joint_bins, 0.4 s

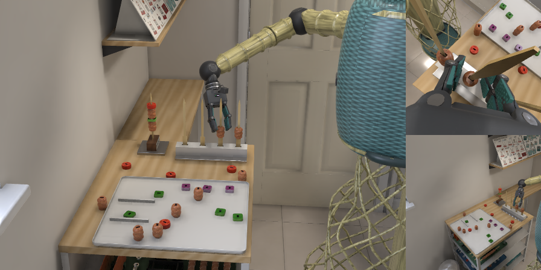R joints 74 57 84 104 117 66 -87, 623 -196 139, -32 53 -79, 85 52 0, 46. Torso joints 826. Base. Camera 213 1756 1049, 22 -88 -43, -97 -24 0

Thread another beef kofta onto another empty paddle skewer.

134 130 129 133 131 132 133 104 128 128 128 128
